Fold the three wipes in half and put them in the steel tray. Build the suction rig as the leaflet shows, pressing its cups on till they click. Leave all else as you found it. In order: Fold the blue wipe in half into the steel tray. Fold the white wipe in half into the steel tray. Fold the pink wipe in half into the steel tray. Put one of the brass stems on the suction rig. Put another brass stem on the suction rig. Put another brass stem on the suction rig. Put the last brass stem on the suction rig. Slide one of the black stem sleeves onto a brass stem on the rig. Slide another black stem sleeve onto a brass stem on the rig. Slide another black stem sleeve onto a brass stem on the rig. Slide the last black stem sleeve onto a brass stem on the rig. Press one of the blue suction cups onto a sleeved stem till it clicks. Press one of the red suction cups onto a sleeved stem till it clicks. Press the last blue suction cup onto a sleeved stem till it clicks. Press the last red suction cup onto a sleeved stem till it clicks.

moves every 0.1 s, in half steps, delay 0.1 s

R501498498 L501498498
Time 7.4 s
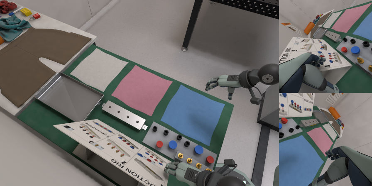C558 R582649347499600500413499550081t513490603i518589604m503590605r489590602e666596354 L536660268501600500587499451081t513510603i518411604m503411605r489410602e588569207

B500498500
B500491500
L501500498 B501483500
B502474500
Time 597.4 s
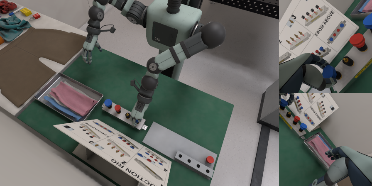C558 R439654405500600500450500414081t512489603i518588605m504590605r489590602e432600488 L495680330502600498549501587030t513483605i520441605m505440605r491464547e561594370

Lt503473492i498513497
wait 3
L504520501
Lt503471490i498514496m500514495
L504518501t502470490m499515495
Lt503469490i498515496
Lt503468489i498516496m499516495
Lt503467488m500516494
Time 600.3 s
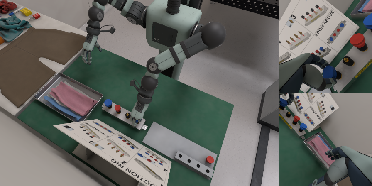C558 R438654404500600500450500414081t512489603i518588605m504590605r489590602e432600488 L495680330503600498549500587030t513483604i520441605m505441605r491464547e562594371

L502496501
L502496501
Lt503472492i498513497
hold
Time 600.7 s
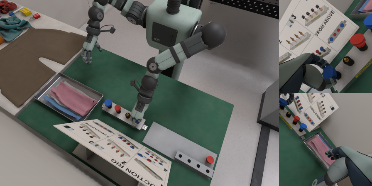C558 R438654404500600500450500414081t512489603i518588605m504590605r489590602e432600488 L495679330503600498549500587030t512483604i520441605m505441605r491464547e562594371

hold
Lt502473492m500514495
Lt502474492m500513495
Lt502475493i498512497
hold
Lt502476493
hold
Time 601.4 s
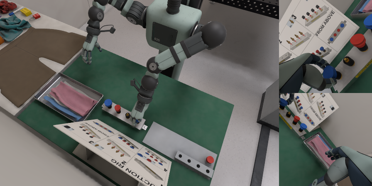C558 R438654404500600500450500414081t512489603i518588605m504590605r489590602e432600488 L495679330503600498549500587030t513483605i520441606m505440605r491464547e562594371

hold
hold
Lt502474492
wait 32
L503500502
L503502502
L502502501
hold
hold
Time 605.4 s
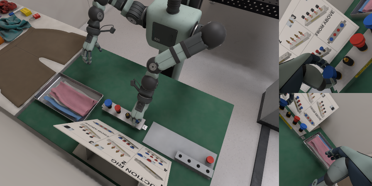C558 R438654404500600500450500414081t512489603i518588605m504590605r489590602e432600488 L495680330503600498549500587030t513483605i520441606m505440605r491464547e562594371

L503502499
hold
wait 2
Lt501479495i499510497m499511496
Lt500492499i500504499m500504499
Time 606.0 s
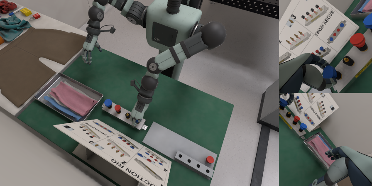C558 R438654404500600500450500414081t512489603i518588605m504590605r489590602e432600488 L495680330503600498549500587030t513484605i520441606m505441605r491464547e561594371

Lt500501500i500499500m501500500
Lm501499500
Li500499500m500499500
Lt500500499i500499500m500499500
Lt500502500i500497500m500497500
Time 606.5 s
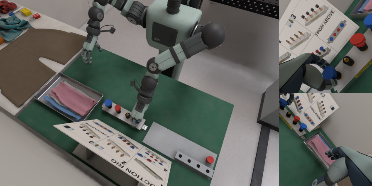C558 R438654404500600500450500414081t512489603i518588605m504590605r489590602e432600488 L495680330503600498549500587034t513486605i520439605m505439606r491464547e561594371

Lt500505500i499493500m500493500r500501502
Lt500507500i499491500m500491500r500501504
Lt500504500i500494500m500494500r500501504
Lr500501505
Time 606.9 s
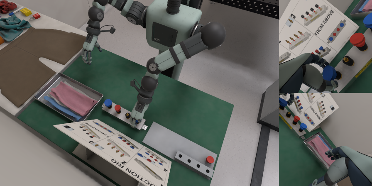C558 R438654404500600500450500414081t512489603i518588605m504590605r489590602e432600488 L495680330503600498549500587047t513491604i520432606m505432606r491465549e561594371

Lr500501504
Lt500499500r500501504
hold
hold
hold
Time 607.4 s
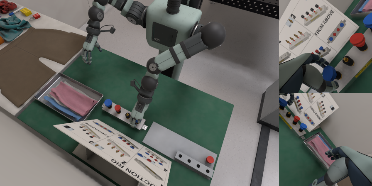C558 R438654404500600500450500414081t512489603i518588605m504590605r489590602e432600488 L495680330503600498549500587048t512491604i520431606m505430606r491466555e561594371

L503496502
L504486501
L508476498501502503500
L529474485502502504500
L553478470504500505500
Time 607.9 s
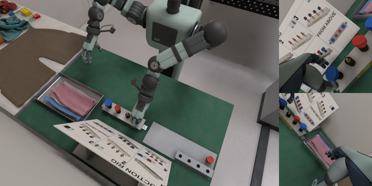C558 R438654404500600500450500414081t512489603i518588605m504590605r489590602e432600488 L496677329502600498550501587048t512491604i520431606m505430606r491466555e563593371

L563488465502494504500
L565498466502486501500
L562502467500478500500
L564502468500472500500
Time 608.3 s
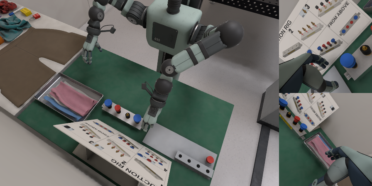C558 R439654404500600500450500414081t512489603i518588605m504590605r489590602e432600488 L509675322500600500543500590048t512491604i520431606m505430606r491466555e574591369

L566502469500468500500
L567502467500466500500
L565504466500466500500
L565504466500468500500
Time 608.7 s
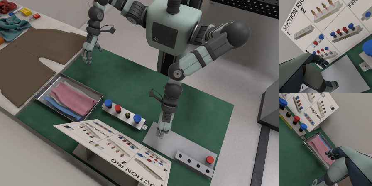C558 R438654404500600500450500414081t512489603i518588605m504590605r489590602e432600488 L523676315499600500521500598048t512491604i520431606m505430606r491466555e579591368

L565504466500470500500e517512489
L565504466498470499500e518512488
L565504466498470499500
L566504464500470500500
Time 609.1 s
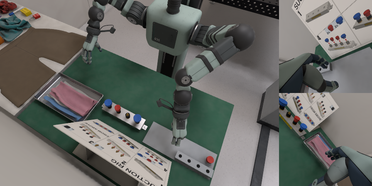C558 R439654404500600500450500414081t512489603i518588605m504590605r489590602e432600488 L537677307500600500498500600048t512491604i520431606m505430606r491466555e583593367

L567504463500470500500
L567504463500470500500
L568504466500470500500
L568506466500470500500
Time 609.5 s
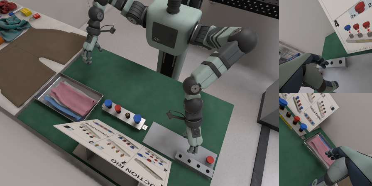C558 R439654404500600500450500414081t512489603i518588605m504590605r489590602e432600488 L551678299499600500475500597048t512491604i520431606m505430606r491466555e586595365

L565506466500474500500
L561508468500478500500
L557510468500482500500
L553512470500486500500
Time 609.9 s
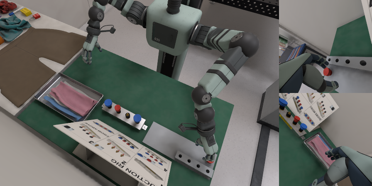C558 R439654404500600500450500414081t512489603i518588605m504590605r489590602e432600488 L565680291499600500457499590048t512491604i520431606m505430606r491466555e588598363

L544518476
L535524480
L524526485498500499500
L515522491
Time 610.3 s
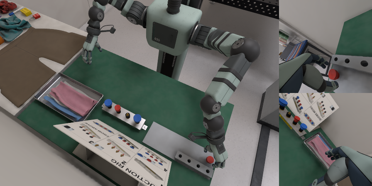C558 R439654404500600500450500414081t512489603i518588605m504590605r489590602e432600488 L574685286499600501453499588048t512491604i520431606m505430606r491466555e591602360

L507512497
hold
hold
L501498503
hold
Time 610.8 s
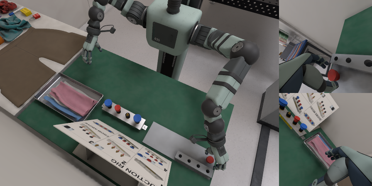C558 R439654404500600500450500414081t512489603i518588605m504590605r489590602e432600488 L575687285500600500453500588048t512491604i520431606m505430606r491466555e591604359

hold
hold
L498498503
hold
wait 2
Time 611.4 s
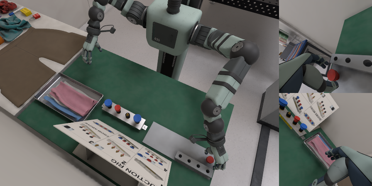C558 R439654404500600500450500414081t512489603i518588605m504590605r489590602e432600488 L575687285500600500453500588048t512491604i520431606m505430606r491466555e591604359

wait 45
L502500501m500501500
L503504502t500496500i500504500m500504500
L505510503t500497500i500501500m500502500
L505512503t500492500i499504500m500504499r500500499
L503512502t500498500i500502500m500502500r500500501
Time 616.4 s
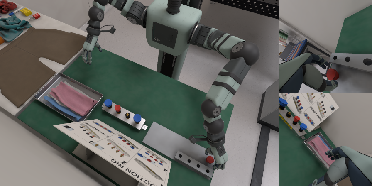C558 R439654404500600500450500414081t512489603i518588605m504590605r489590602e432600488 L575689285500600500453500588043t513489604i520433606m505433606r491466555e591605359

L501512503t500498500m500502500
L501510503t500493499i500505499m500505499r500500499
L501506503t500501500i500501500m500501500r500501500
Lt500501500r500501500
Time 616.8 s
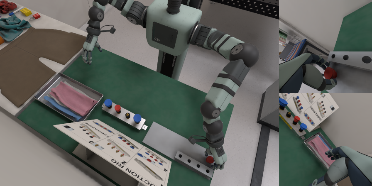C558 R439654404500600500450500414081t512489603i518588605m504590605r489590602e432600488 L575691285500600500453500588034t513483604i520437605m505437605r491466555e591606358

Lr500500501
Lm500499500
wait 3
Lt500497500i500504500m500503500
Lt500495500i500506500m500505500
Lt500495500m500505500
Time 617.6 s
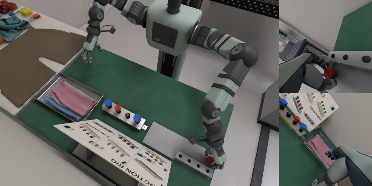C558 R439654404500600500450500414081t512489603i518588605m504590605r489590602e432600488 L575691285500600500453500588035t513485604i520437606m505437605r491466556e591606358

Lt500495500i500506500m500505500
Lt500496500m500505500
Lt500499500
Lt500496499i500503499m500501499r500500499
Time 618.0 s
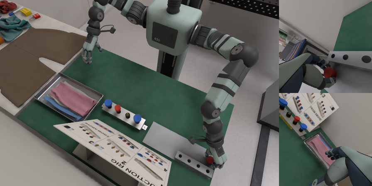C558 R439654404500600500450500414081t512489603i518588605m504590605r489590602e432600488 L575691285500600500453500588026t513481605i520443606m505443605r491466556e591606358

Lt501490497i499505498m500503498r500500498
Lt501485496i499506498m500504498r500500497
Lm500505498
Li499508498m500506498r500500498
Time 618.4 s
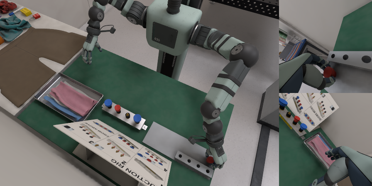C558 R439654404500600500450500414081t512489603i518588605m504590605r489590602e432600488 L575691285500600500453500588023t513478604i520444605m505443605r492466553e591606358

Lr500500498
Lr500500498
Lr500500498
hold
Lt502488497r500500498
hold
